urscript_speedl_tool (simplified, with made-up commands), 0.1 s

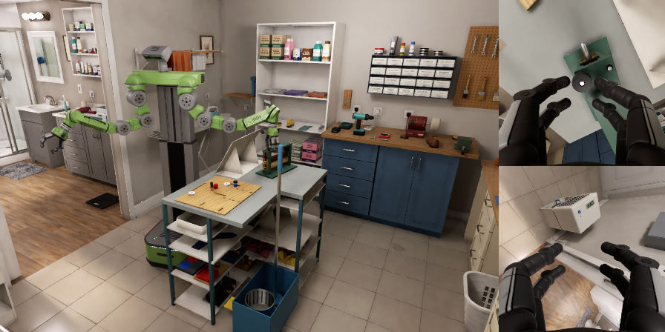R -1251 629 1961, -56 70 -44, -55 -71 -43, 53, tips 19 -34 146, 18 35 146, -18 35 146, -18 -34 146. L 161 686 2179, 0 100 0, -40 0 92, 33, tips 18 24 146, 18 -24 146, -18 -24 147, -18 24 147. Base. Camera 896, 0 35 94, 100 -1 0

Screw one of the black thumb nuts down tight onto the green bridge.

right: speedl(in_tool([0.000, 0.000, 0.000, 0.00, 0.00, 0.00]), a=5)
right: rq_move(147)
right: set_thumb([0.000, 0.000, 0.000])
right: set_index([0.000, 0.000, 0.000])
right: set_middle([0.000, 0.000, 0.000])
right: set_ring([0.000, 0.000, 0.000])
left: speedl(in_tool([0.002, 0.040, 0.002, 0.00, 0.00, -2.21]), a=5)
left: rq_move(190)
left: set_thumb([0.000, 0.000, 0.000])
left: set_index([0.000, 0.000, 0.000])
left: set_middle([0.000, 0.000, 0.000])
left: set_ring([0.000, 0.000, 0.000])
set_base([0.000, 0.000, 0.00])
